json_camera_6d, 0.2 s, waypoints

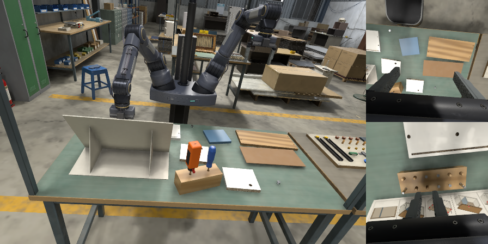R -301 34 1057, -11 86 49, 99 8 7, 22. L 377 -308 1066, -11 86 49, 99 8 8, 110. Base. Camera 682, 11 -86 -49
{"right": {"position": [-0.301, 0.034, 1.057], "rotation": [-0.022, -0.498, 0.867, 0.994, 0.083, 0.073], "gripper": 0.022}, "left": {"position": [0.377, -0.308, 1.066], "rotation": [-0.030, -0.499, 0.866, 0.994, 0.079, 0.080], "gripper": 0.110}, "base": [0.000, 0.000, 0.000]}

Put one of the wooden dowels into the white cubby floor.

{"right": {"position": [-0.302, 0.056, 1.066], "rotation": [-0.029, -0.499, 0.866, 0.994, 0.079, 0.079], "gripper": 0.022}, "left": {"position": [0.377, -0.308, 1.065], "rotation": [-0.030, -0.499, 0.866, 0.994, 0.079, 0.079], "gripper": 0.110}, "base": [0.000, 0.000, 0.000]}
